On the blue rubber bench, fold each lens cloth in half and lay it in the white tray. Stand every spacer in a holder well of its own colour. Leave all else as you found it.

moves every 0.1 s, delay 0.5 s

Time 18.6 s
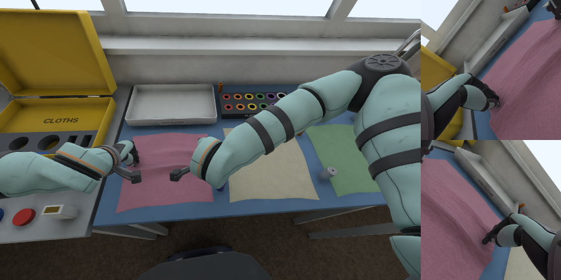C556 R499608304500600501491499600000t509551599i517536603m503556604e567539304 L448608299500600500509500400003t513467605i518454606m503449605e379553254 E492538

R501496496m500501500 L502496494t500503500
R501497495 L502498494
R501498496 L501499495
R501499497 L501499497
hold
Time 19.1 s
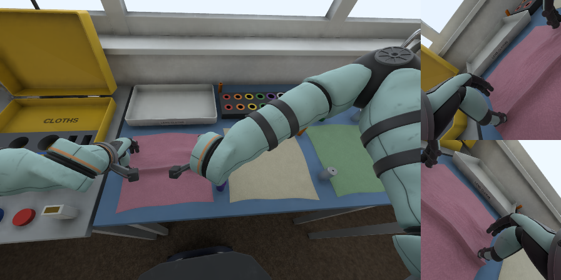C556 R499604304500600501491499600046t512512605i518568606m503571605e567536303 L448604299500600501509501400056t513495604i518426605m503427605e379551254 E492538

hold
hold
hold
hold
L502499499
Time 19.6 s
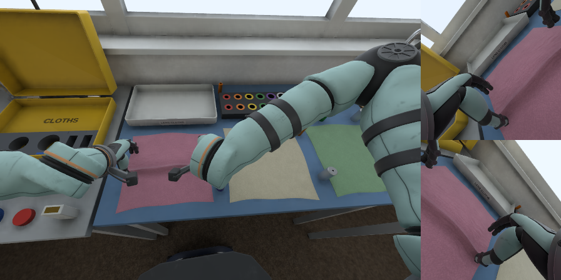C556 R499604302500600502491498600052t512507605i518571605m503572605e567535303 L449604297500600501509501400060t512497604i518425605m503424605e379550253 E492538

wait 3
R500500499t500496500i500504500m500504500 L501500499
R500502498 L501502499501499500500
R501504498i500503500m500503500 L500503499
R501505499 L500504499
R500505499 L500505499
R500504498 L501505499
